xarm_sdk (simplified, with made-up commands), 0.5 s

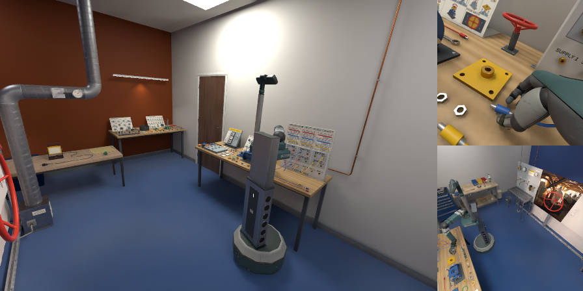R 417 402 805, -14 33 -93, 95 32 -2, 14, tips 15 26 124, 16 68 125, 6 43 74. Base. Camera -1212 -1176 1711, 46 84 -28, 88 -47 5
arm.set_servo_cartesian([417.2, 401.7, 804.9, -178.6, -21.0, 108.5])
arm.set_gripper_position(124)
arm.move_thumb(14.9, 26.4, 124.4)
arm.move_index(15.7, 67.5, 125.3)
arm.move_middle(6.4, 43.4, 73.8)
base.move(0.0, 0.0, 0.0)

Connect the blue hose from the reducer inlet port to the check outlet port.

arm.set_servo_cartesian([418.3, 401.1, 795.0, -178.7, -21.1, 108.2])
arm.set_gripper_position(109)
arm.move_thumb(14.9, 29.0, 124.4)
arm.move_index(14.7, 64.8, 125.3)
arm.move_middle(6.4, 43.5, 74.0)
base.move(0.2, 0.0, 0.0)
